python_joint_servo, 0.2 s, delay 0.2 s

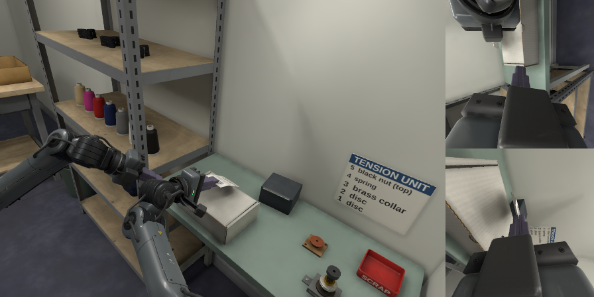R joints 44 12 -81 90 60 -60 -66, 628 3 949, 95 -1 -31, 31 0 95, 0. L joints 5 16 -7 126 -58 -58 -35, 508 120 948, 72 -37 -59, -52 27 -81, 0. Torso joints 398. Base. Camera 162 -410 1440, 66 55 -51, 67 -73 9
right.servo_j([0.765, 0.211, -1.409, 1.565, 1.053, -1.039, -1.155])
right.gripper.move(0.000)
left.servo_j([0.088, 0.287, -0.122, 2.194, -1.005, -1.006, -0.610])
left.gripper.move(0.000)
torso.move(0.398)
base.move(0.000, 0.000, 0.000)

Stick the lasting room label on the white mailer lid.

right.servo_j([0.718, 0.213, -1.435, 1.553, 1.074, -1.014, -1.141])
left.servo_j([0.302, 0.231, -0.208, 1.887, -0.955, -0.910, -0.758])
left.gripper.move(0.001)
